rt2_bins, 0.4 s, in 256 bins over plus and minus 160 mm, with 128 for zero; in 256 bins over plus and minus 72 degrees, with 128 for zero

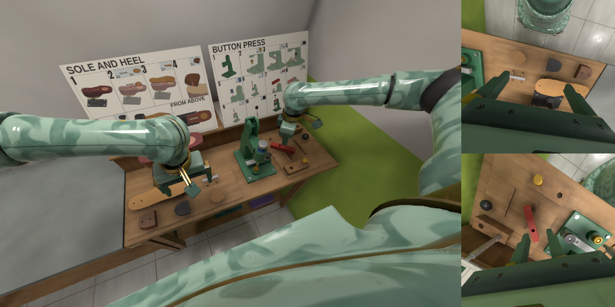R 440 -389 124, 0 -15 -99, -69 72 -10, 34. L 348 20 181, 0 0 -100, 0 100 0, 110. Base. Camera 128 -26 602, 55 -21 -81, -35 -94 0

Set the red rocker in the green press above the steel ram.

0 137 113 87 126 128 128 176 128 128 128 128 128 128 0 128 128 128
